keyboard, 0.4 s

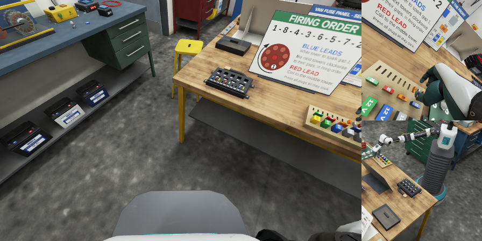R 735 456 357, -1 100 0, 58 0 82, 14, tips 15 26 124, 15 68 125, 7 43 74, -10 40 66, -21 39 60. Base. Camera 531, 0 81 59, 100 0 0

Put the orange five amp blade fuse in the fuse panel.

> d2 f7 s1 i4 j6 x1
